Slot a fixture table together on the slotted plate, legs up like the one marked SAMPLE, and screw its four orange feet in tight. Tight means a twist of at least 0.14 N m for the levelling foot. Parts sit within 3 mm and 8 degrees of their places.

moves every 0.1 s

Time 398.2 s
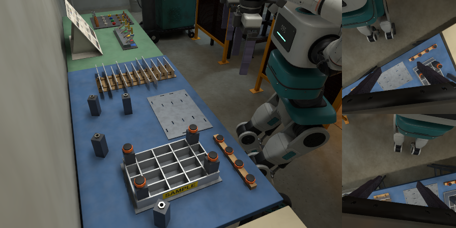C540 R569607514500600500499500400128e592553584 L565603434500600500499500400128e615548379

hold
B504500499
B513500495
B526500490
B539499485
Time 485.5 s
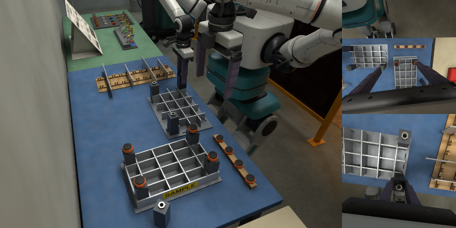C540 R519656490500600500463500593035e485555549 L538603399500600500549500413128e608548378

R500508500
R500504500
hold
hold
hold
R499501498
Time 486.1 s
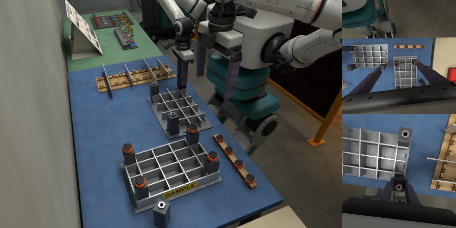C540 R519658490500600500463500593035e485556547 L538603399500600500549500413128e608548378

R498503496
R498503496
R499502497
R500503498
R500503499
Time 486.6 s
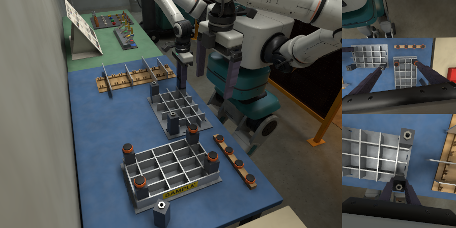C540 R518660488500600500463500593035e484556545 L538603399500600500549500413128e608548378

R500502500
hold
hold
R500502500500500500525
hold
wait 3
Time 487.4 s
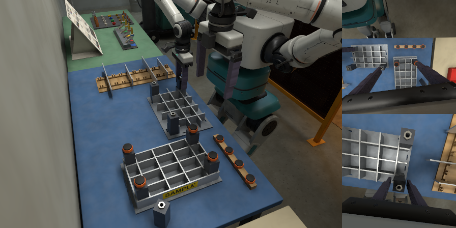C540 R518660488500600500463500593060e484557545 L538603399500600500549500413128e608548378

hold
R500493500
R500480500e507489509
R497468504500501500500e511487520
R493462511500503500500
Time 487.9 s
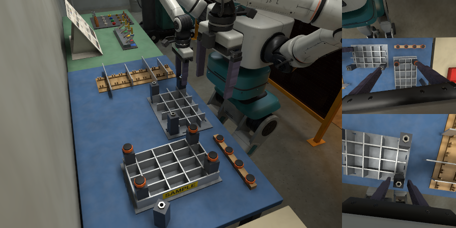C540 R517652489500600500464500593060e486553550 L538603399500600500549500413128e608548378

R487464520500505500500
R480471528500507500500
R476479535501508500500
R474485539501508500500
R474487539501509500500
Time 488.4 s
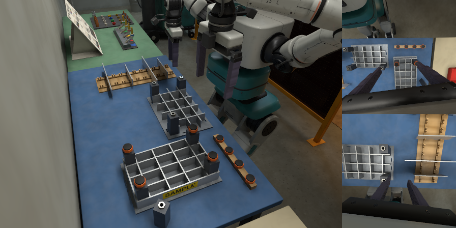C540 R508638502500600499475501597060e492559578 L538603399500600500549500413128e609548378

R473488539501509500500
R473488539501509500500
R473489540502509500500
R475490537502509501500
R479491532502508501500
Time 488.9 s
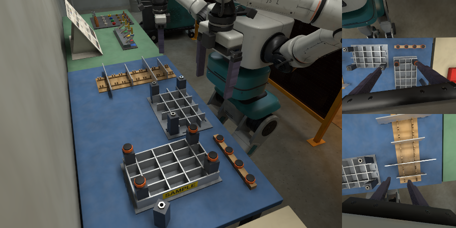C540 R492631525501600499493501600060e500578599 L538603399500600500549500413128e609548378

R485494522501505501500
R492498511
R498500503
hold
R500500500
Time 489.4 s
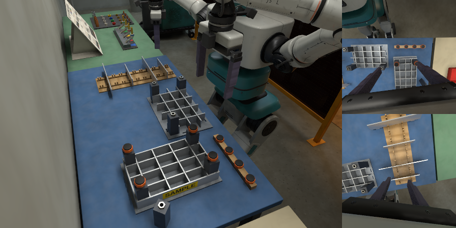C540 R488629531500600499497501600060e502582602 L538603399500600500549500413128e608548378

hold
L500499498
L501498495500500501500
L503497491e508500500
L504496488500500502500e511499501
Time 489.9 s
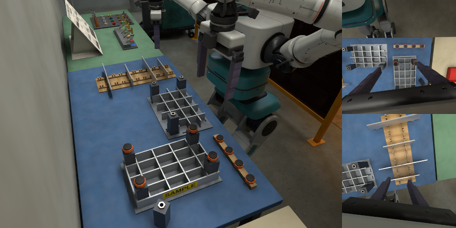C540 R488629531500600500497500600060e502582602 L538602397499600500549500413128e610548377

L504495484500500503500e513500500
L506495481500500503500e515501500
L508494478500500503500e517502501
L510493475500500503500e520503501
L512493473500500504500e522505500
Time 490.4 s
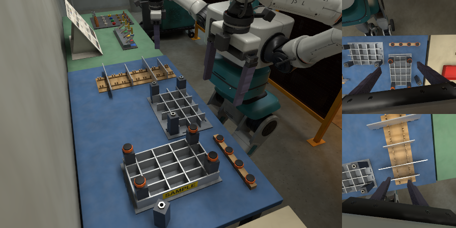C540 R488629531500600500497500600060e502582602 L541599388494600500549503413128e619549378

L514493471500501505500e524507500
L517495470500502505500e525509500
L518496469501502505500e526511500
L519498469501503506500e526513500
L521501469502504506500e526516499
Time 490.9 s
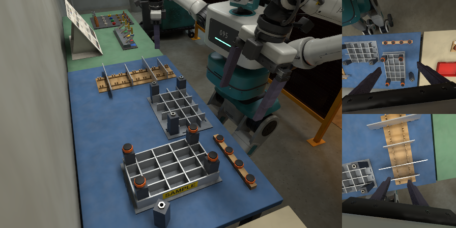C540 R488629531500600500497500600060e502582602 L552596369482598503544511411128e634555377

L522504470502504506500e525519499
L521508471502506507500e522521498
L520512474502507508500e521524498
L518516476502509508500e518526497
L514519479502510508500e513528495
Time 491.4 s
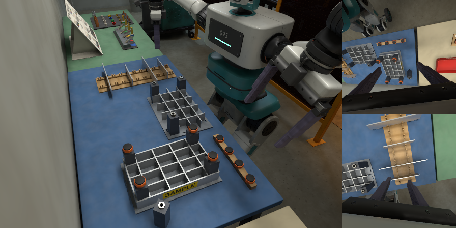C540 R488629531500600500497500600060e502582602 L563601354468594511530521407128e646569376

L510522482502512508500e509528494
L506525485502514508500e505529493
L501528489502515508500e502530493
L495529493501517508500e496530491
L490529497500519509500e492529490
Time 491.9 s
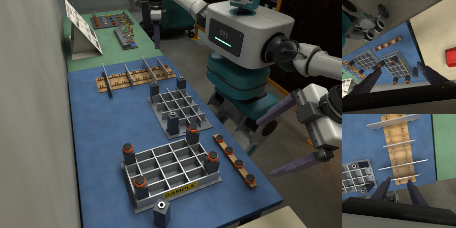C540 R488629531500600500497500600060e502582602 L565615347457587526499528404128e648586372

L485528501499520509500e488527489
L480526503497521508500e482524489
L476524506496522508500e478522489
Re501499500 L473521508495523508500e476516489
L471518510494524508500e473511489
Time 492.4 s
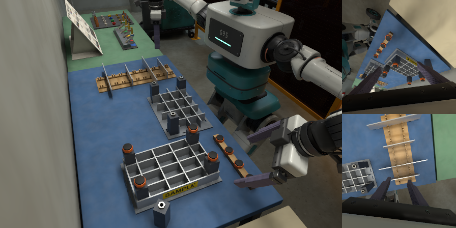C540 R488629531500600500497500600060e503582602 L554629349457581540457520412128e639599366

L468514511492527508500e469506489
L469512511492526507500e469501490
L472508511491524507500e471498492
L473505510489524506500e472494494
Re500498499 L475503507488523505500e472488496
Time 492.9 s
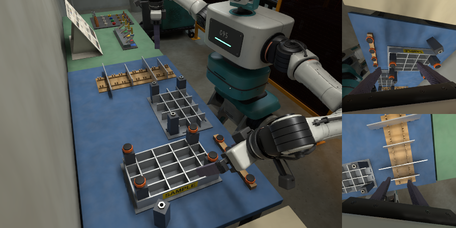C540 R488629531500600500497500600060e503582602 L537635355468584545418499443128e621599361

Re500501500 L478501505488523504500e473485497
L482500501487523503500e474483499
L485499498487522502500e475480500
L488499494487520501500e478481501
L491498491487519500500e482480503
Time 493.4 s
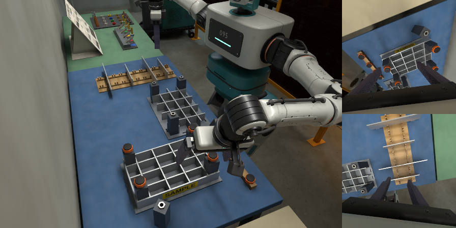C540 R488629531500600500497500600060e503582602 L528635355481591536403487481128e607589360

L493496489487518499500e483480504
L495493488488516499500e484481504
L497492487488515499500e489480505
L498491486489513498500e490481506
L499489486490512498500e491482506
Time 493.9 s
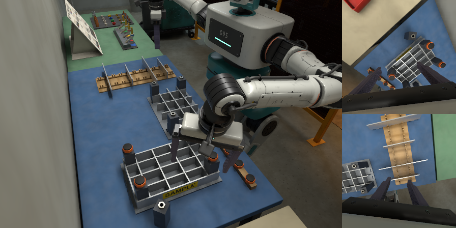C540 R488629531500600500497500600060e503582602 L525631348493598516402490519128e599578363

L501489487491510498500e493485505
L502490488492508498500e493487504
L501491489493507498500e493488504
L501491491494506498500e496490504
L501493493496504498500e497492504
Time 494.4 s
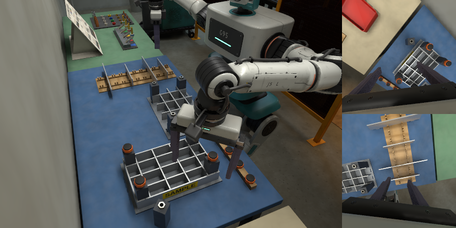C540 R488629531500600500497500600060e503582602 L525626342498600504406497534128e596571365

L501495495497503499500
L501497497
hold
L500500499
hold
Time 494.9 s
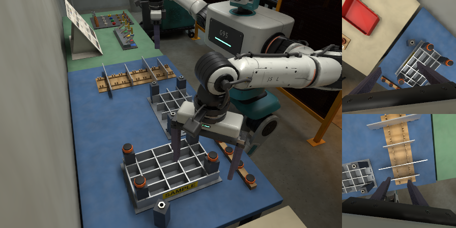C540 R488629531500600500497500600060e503582602 L526624340500600500407500538128e595570366

hold
L500500500500500500460
L500500500500500500460
L500500500500500500460
hold
L500500500500500500460
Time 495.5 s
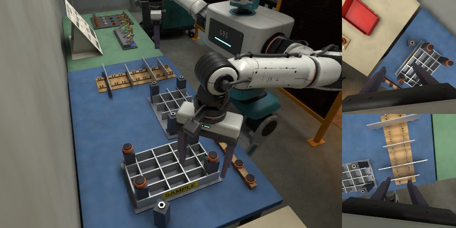C540 R488629531500600500497500600060e503582602 L526624340500600500407500538088e595570366

L500500500500500500472
hold
hold
L499499500
L494492498498500500500
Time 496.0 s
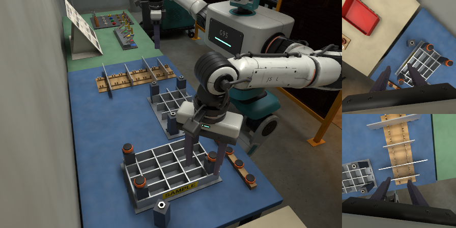C540 R488629531500600500497500600060e503582602 L525624340500600500407500538060e595570366

L487487494496500501500
L474502489493500503500
L464524485490501504500e478505504
L460535482489501504500e475510504
L460535481489500504500e474511506
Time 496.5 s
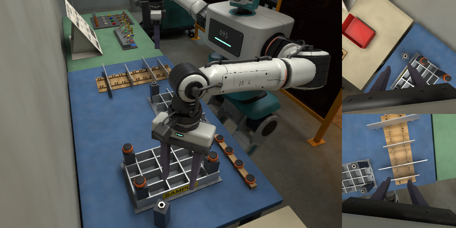C540 R488629531500600500497500600060e503582602 L509632332494599485408501538060e584571369

L466533485491500504500e479513505
L475531489493500504500
L486525494495500503500
L495516497
L500509499
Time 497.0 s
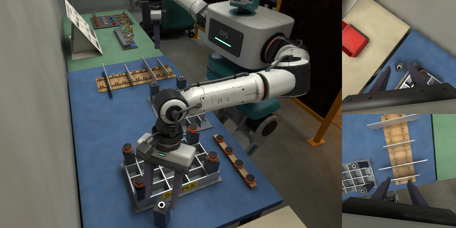C540 R488629531500600500497500600060e503582602 L499645328491596475408501538060e576577370

L501506500
hold
hold
hold
L499511500
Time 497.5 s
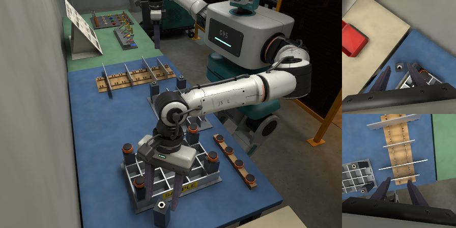C540 R488629531500600500497500600060e503582602 L500646328490596475408500538060e577578369

L499523500
L500528500
L500526500
L500520500
L500514500e498503500
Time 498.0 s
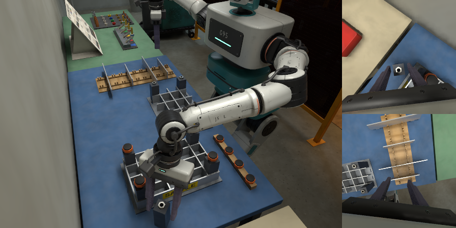C540 R488629531500600500497500600060e503582602 L499659328490596476408500538060e576584368

L501509500
L500504500
L500502500
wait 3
L500500500500500500460
L500500500500500500460
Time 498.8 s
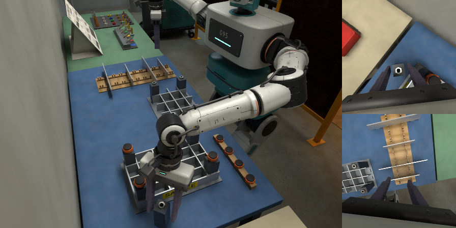C540 R488629531500600500497500600060e503582602 L499661328490596475408500538060e576584368

L500500500500500500460
hold
L500500500500500500460
L500500500500500500465
hold
hold
